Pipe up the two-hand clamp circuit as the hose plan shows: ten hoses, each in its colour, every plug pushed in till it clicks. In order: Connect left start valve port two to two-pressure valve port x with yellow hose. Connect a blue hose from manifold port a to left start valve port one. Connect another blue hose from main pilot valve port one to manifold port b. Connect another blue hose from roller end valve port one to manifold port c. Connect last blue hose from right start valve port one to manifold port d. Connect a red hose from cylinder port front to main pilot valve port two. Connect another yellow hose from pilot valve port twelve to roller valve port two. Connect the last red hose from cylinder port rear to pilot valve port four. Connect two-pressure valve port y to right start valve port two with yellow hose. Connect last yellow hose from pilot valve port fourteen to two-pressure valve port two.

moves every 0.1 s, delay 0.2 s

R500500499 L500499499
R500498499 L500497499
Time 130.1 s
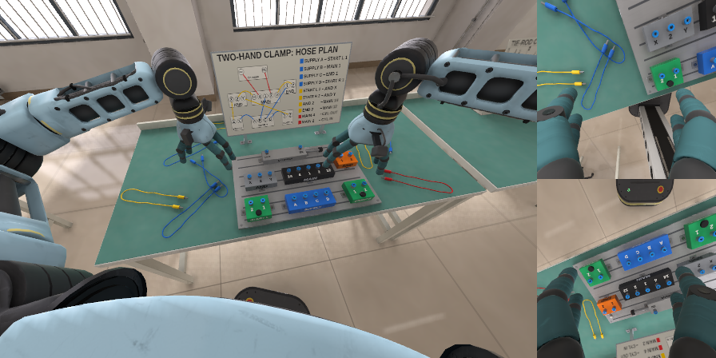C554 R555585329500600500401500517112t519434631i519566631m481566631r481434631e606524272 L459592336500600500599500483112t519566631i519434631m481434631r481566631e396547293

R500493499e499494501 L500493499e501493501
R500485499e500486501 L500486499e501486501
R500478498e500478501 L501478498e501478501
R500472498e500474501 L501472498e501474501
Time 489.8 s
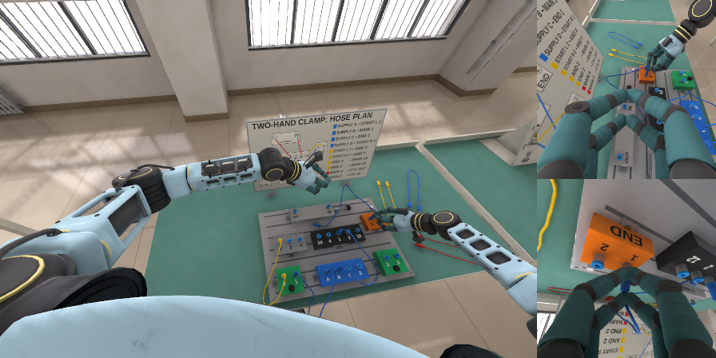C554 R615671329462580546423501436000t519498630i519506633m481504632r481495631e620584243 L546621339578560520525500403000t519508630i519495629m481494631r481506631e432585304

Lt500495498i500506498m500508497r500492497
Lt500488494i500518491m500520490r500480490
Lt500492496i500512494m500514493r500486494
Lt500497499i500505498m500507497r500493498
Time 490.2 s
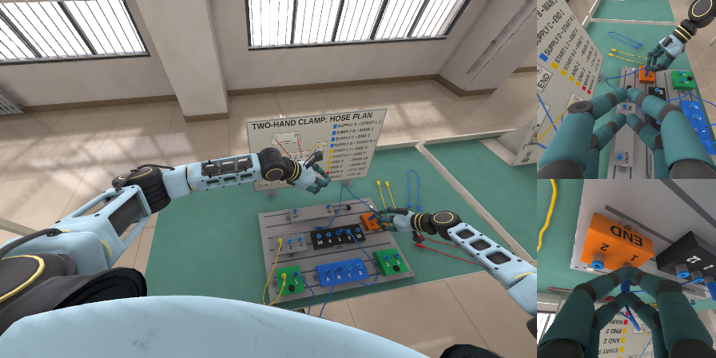C554 R615671329462580546423501436000t519498630i519506633m481504632r481495631e620584243 L546621339578560520525500403000t519506631i519494631m481494632r481506632e431585304

Li500504498m500506497r500494497
Lr500494497
Lt500497498m500506497
Li500504498r500495497
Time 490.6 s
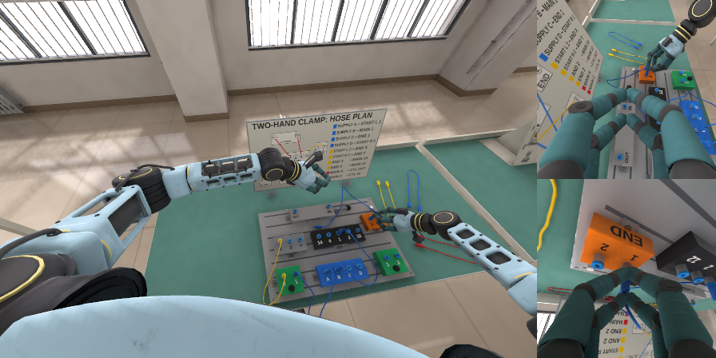C554 R615671329462580546423501436000t519498630i519506633m481504632r481495631e620584243 L546621339578560520525500403000t519506631i519494631m481494632r481506632e431585304

Lm500506497
hold
Lm500505497
Lt500498499
hold
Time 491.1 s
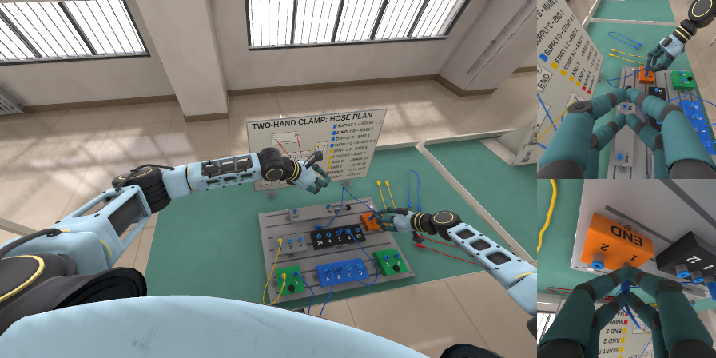C554 R615671329462580546423501436000t519498630i519506633m481504632r481495631e620584243 L546621339578560520525500403000t519506631i519494631m481494631r481506631e431585304

Lr500495498
hold
Lr500496498
R501507498 Lm500505498
R501505498 Li500503498
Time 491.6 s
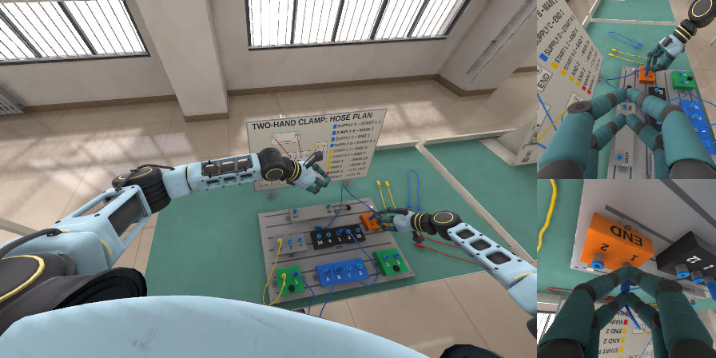C554 R615671329462580546423501436000t519498630i519506633m481504632r481495631e620584243 L546621339578560520525500403000t519507631i519494631m481493631r481506631e431585304

hold
hold
Lm500504498
R500500499500500500500
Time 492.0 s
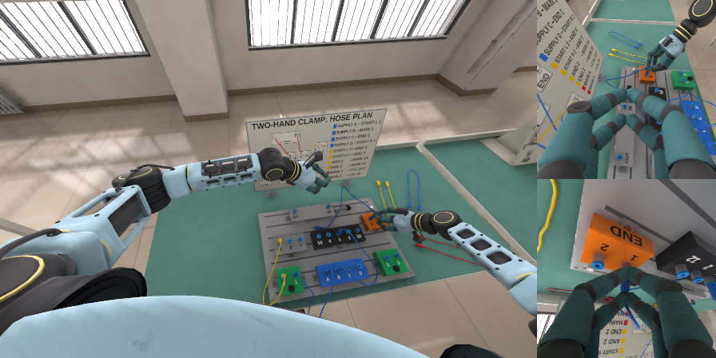C554 R615671329462581545423500436000t519498630i519506633m481504632r481495631e620584243 L546621339578560520525500403000t519507631i519494630m481494631r481506631e431585304

Lr500496498
hold
hold
hold
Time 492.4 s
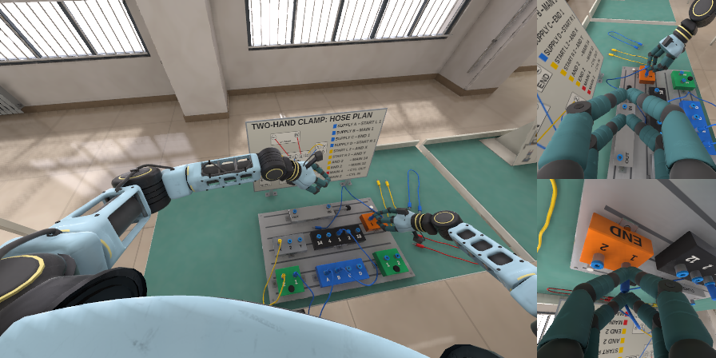C554 R614671328462581545424500435000t519498630i519506633m481504632r481495631e619584242 L546621339578560520525500403000t519507631i519494630m481493631r481506631e430585304

hold
hold
Lr500497498
Lm500504498
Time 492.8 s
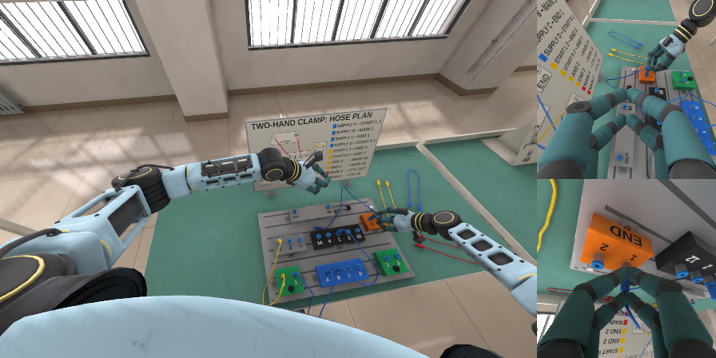C554 R614671328462581545424500435000t519498630i519506633m481504632r481495631e619584242 L546621339578560520525500403000t519507631i519494630m481494631r481507630e430585304

hold
Lt500498499
hold
hold
Lm500503498
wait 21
R501500500i500453454m500455455r500544458
Rt500522484i500462468m500464469r500535471
Rt500504495i500486489m500488490r500512491
Rt500489501i500506498m500508499r500493500
Rt500489501i500509499m500511499r500489500
Rt500491502m500510500r500488502
